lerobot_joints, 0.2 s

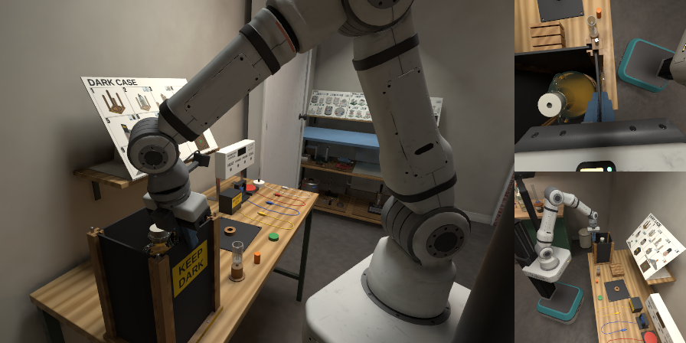R joints -56 21 111 -18 59 132, 355 334 268, 14 -28 -95, -90 -43 0, 4. Torso joints 508. Base. Camera -82 526 586, 73 -60 -34, -62 -78 4
{"j1.pos": -56.3, "j2.pos": 20.7, "j3.pos": 111.3, "j4.pos": -18.3, "j5.pos": 58.9, "j6.pos": 131.5, "grip.pos": 3, "t1.pos": 508.0, "forward.pos": 0.0, "left.pos": 0.0, "turn_left.pos": 0.0}

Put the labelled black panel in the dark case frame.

{"j1.pos": -56.2, "j2.pos": 20.7, "j3.pos": 111.3, "j4.pos": -18.0, "j5.pos": 58.9, "j6.pos": 131.2, "grip.pos": 0, "t1.pos": 507.8, "forward.pos": 0.1, "left.pos": 0.0, "turn_left.pos": 0.0}
